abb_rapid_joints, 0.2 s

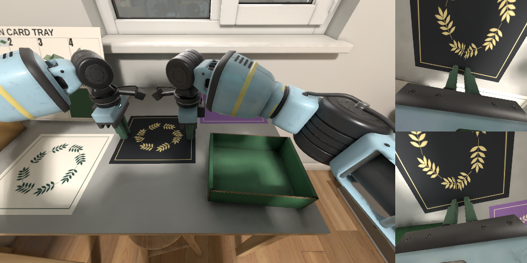R joints 122 3 -79 69 82 -99 -25, 579 24 799, 0 -1 -100, 100 1 0, 16. L joints 130 42 -92 91 93 -90 -40, 580 238 799, 0 0 -100, -100 -1 0, 16. Torso joints 251. Base. Head 0 46. Camera 241 0 1152, 70 0 -72, 0 -100 0
T_ROB_R: MoveAbsJ [121.9,2.8,-79.1,69.0,81.6,-98.6,-25.2], vmax, fine, tool0;
T_ROB_R: g_MoveTo 16.0;
T_ROB_L: MoveAbsJ [129.8,42.0,-91.6,91.4,92.6,-90.4,-40.1], vmax, fine, tool0;
T_ROB_L: g_MoveTo 16.0;
Set_torso [251.4];
Set_base [0.0,0.0,0.0];
Set_head [-0.1,45.8];

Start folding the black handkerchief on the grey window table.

T_ROB_R: MoveAbsJ [121.3,2.8,-79.4,69.0,81.2,-98.0,-25.3], vmax, fine, tool0;
T_ROB_L: MoveAbsJ [129.0,42.0,-91.7,91.4,92.0,-89.8,-40.1], vmax, fine, tool0;
Set_torso [253.3];
Set_base [-0.2,-0.2,0.0];
Set_head [-0.1,45.7];
